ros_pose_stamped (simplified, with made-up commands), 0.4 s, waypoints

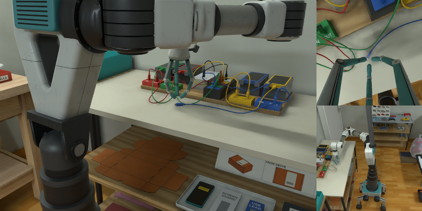R 514 -52 50, 5 3 -100, -80 -60 -6, 18, tips 0 -15 200, 13 7 199, -13 7 199. Base. Camera -380 -546 403, 78 51 -36, 55 -84 0
pose: {position: {x: 0.5143, y: -0.0520, z: 0.0497}, orientation: {x: -0.894, y: 0.447, z: -0.014, w: 0.025}}
gripper: {position: 0.0176}
thumb: {thumb_x: 0.0000, thumb_y: -0.0155, thumb_z: 0.1996}
index: {index_x: 0.0132, index_y: 0.0074, index_z: 0.1994}
middle: {middle_x: -0.0131, middle_y: 0.0074, middle_z: 0.1995}
base: {forward: 0.0000, left: 0.0000, turn_left: 0.000}

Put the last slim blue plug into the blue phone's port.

pose: {position: {x: 0.5162, y: -0.0654, z: 0.0169}, orientation: {x: -0.888, y: 0.445, z: -0.053, w: 0.106}}
gripper: {position: 0.0175}
thumb: {thumb_x: 0.0000, thumb_y: -0.0156, thumb_z: 0.1990}
index: {index_x: 0.0129, index_y: 0.0076, index_z: 0.1993}
middle: {middle_x: -0.0134, middle_y: 0.0075, middle_z: 0.1996}
base: {forward: 0.0000, left: -0.0004, turn_left: 0.000}
